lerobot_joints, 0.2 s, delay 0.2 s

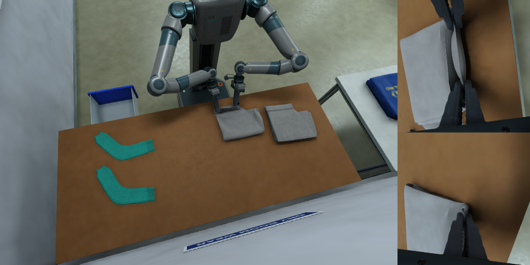R joints 72 32 -107 135 -156 86 18, 509 -80 848, 57 13 -81, -82 1 -57, 5. L joints 73 27 -107 132 26 -87 20, 510 48 848, 56 -14 -81, -82 1 -57, 7. Torso joints 730. Base. Camera 1119 -411 2034, -37 13 -92, 25 97 4
{"right_j1.pos": 71.9, "right_j2.pos": 32.0, "right_j3.pos": -107.0, "right_j4.pos": 134.6, "right_j5.pos": -155.6, "right_j6.pos": 86.3, "right_j7.pos": 18.2, "right_grip.pos": 4, "left_j1.pos": 72.6, "left_j2.pos": 27.2, "left_j3.pos": -107.2, "left_j4.pos": 132.4, "left_j5.pos": 25.8, "left_j6.pos": -87.1, "left_j7.pos": 19.6, "left_grip.pos": 5, "t1.pos": 729.8, "forward.pos": 0.0, "left.pos": 0.0, "turn_left.pos": 0.0}

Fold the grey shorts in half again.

{"right_j1.pos": 71.9, "right_j2.pos": 32.0, "right_j3.pos": -107.0, "right_j4.pos": 134.8, "right_j5.pos": -155.6, "right_j6.pos": 86.4, "right_j7.pos": 18.3, "right_grip.pos": 16, "left_j1.pos": 72.6, "left_j2.pos": 27.3, "left_j3.pos": -107.2, "left_j4.pos": 132.4, "left_j5.pos": 25.7, "left_j6.pos": -87.1, "left_j7.pos": 19.5, "left_grip.pos": 22, "t1.pos": 729.8, "forward.pos": -0.1, "left.pos": 0.0, "turn_left.pos": 0.0}
